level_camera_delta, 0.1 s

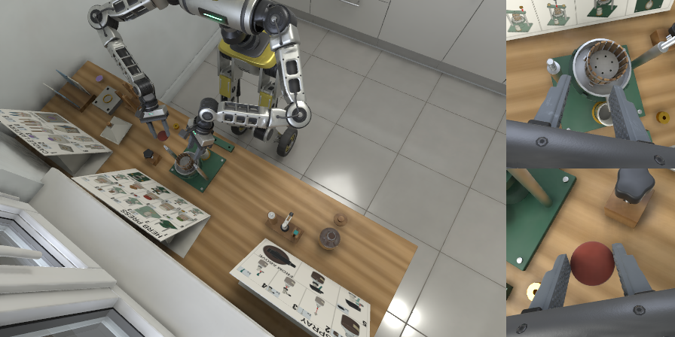R -541 1054 575, 6 82 -57, -99 0 -11, 48. L -350 950 439, -49 82 -31, -53 0 85, 44. Base. Camera 1128, -12 93 35, 99 13 0

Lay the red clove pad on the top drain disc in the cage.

R539473488500500500497 L554499489500490499499 B500500500
